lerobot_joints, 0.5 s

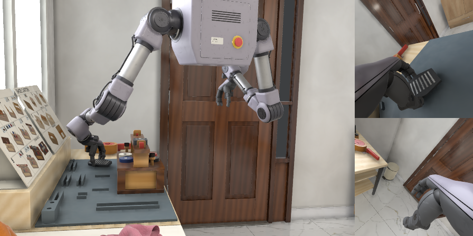R joints -8 15 142 11 -97 12, 381 -300 294, 0 0 -100, 100 0 0, 61, tips 15 9 124, 24 85 125, 5 84 125, -11 40 66, -27 38 59. L joints -8 30 88 72 -51 -63, 411 358 35, 12 -12 -98, -71 68 -17, 51, tips 15 -13 124, 23 -80 126, 5 -78 126, -11 -40 61, -27 -38 56. Torso joints 584. Base. Camera -1231 726 438, 90 -42 -12, -42 -91 2
{"right_j1.pos": -7.5, "right_j2.pos": 15.1, "right_j3.pos": 142.2, "right_j4.pos": 10.9, "right_j5.pos": -96.8, "right_j6.pos": 11.9, "right_grip.pos": 63, "right_thumb_x.pos": 14.7, "right_thumb_y.pos": 8.8, "right_thumb_z.pos": 123.9, "right_index_x.pos": 23.9, "right_index_y.pos": 84.7, "right_index_z.pos": 125.1, "right_middle_x.pos": 5.0, "right_middle_y.pos": 84.4, "right_middle_z.pos": 125.0, "right_ring_x.pos": -11.3, "right_ring_y.pos": 40.4, "right_ring_z.pos": 66.1, "right_little_x.pos": -27.1, "right_little_y.pos": 37.9, "right_little_z.pos": 59.3, "left_j1.pos": -7.6, "left_j2.pos": 30.1, "left_j3.pos": 87.6, "left_j4.pos": 71.6, "left_j5.pos": -51.3, "left_j6.pos": -62.8, "left_grip.pos": 53, "left_thumb_x.pos": 14.7, "left_thumb_y.pos": -13.4, "left_thumb_z.pos": 124.4, "left_index_x.pos": 23.5, "left_index_y.pos": -79.8, "left_index_z.pos": 125.6, "left_middle_x.pos": 5.0, "left_middle_y.pos": -78.5, "left_middle_z.pos": 125.5, "left_ring_x.pos": -11.4, "left_ring_y.pos": -40.3, "left_ring_z.pos": 61.4, "left_little_x.pos": -27.1, "left_little_y.pos": -37.5, "left_little_z.pos": 55.9, "t1.pos": 584.2, "forward.pos": 0.0, "left.pos": 0.0, "turn_left.pos": 0.0}

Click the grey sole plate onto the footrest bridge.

{"right_j1.pos": -7.6, "right_j2.pos": 15.0, "right_j3.pos": 142.3, "right_j4.pos": 10.9, "right_j5.pos": -96.8, "right_j6.pos": 11.9, "right_grip.pos": 63, "right_thumb_x.pos": 14.7, "right_thumb_y.pos": 9.1, "right_thumb_z.pos": 123.9, "right_index_x.pos": 24.1, "right_index_y.pos": 84.5, "right_index_z.pos": 125.1, "right_middle_x.pos": 5.0, "right_middle_y.pos": 85.1, "right_middle_z.pos": 125.0, "right_ring_x.pos": -11.4, "right_ring_y.pos": 40.4, "right_ring_z.pos": 65.9, "right_little_x.pos": -27.3, "right_little_y.pos": 37.8, "right_little_z.pos": 58.7, "left_j1.pos": -3.4, "left_j2.pos": 24.2, "left_j3.pos": 89.1, "left_j4.pos": 51.3, "left_j5.pos": -61.8, "left_j6.pos": -51.7, "left_grip.pos": 37, "left_thumb_x.pos": 15.1, "left_thumb_y.pos": -25.2, "left_thumb_z.pos": 123.3, "left_index_x.pos": 22.5, "left_index_y.pos": -73.3, "left_index_z.pos": 125.3, "left_middle_x.pos": 5.0, "left_middle_y.pos": -72.0, "left_middle_z.pos": 124.4, "left_ring_x.pos": -11.5, "left_ring_y.pos": -41.3, "left_ring_z.pos": 57.0, "left_little_x.pos": -27.1, "left_little_y.pos": -38.5, "left_little_z.pos": 52.6, "t1.pos": 584.2, "forward.pos": 0.0, "left.pos": 0.0, "turn_left.pos": 0.0}
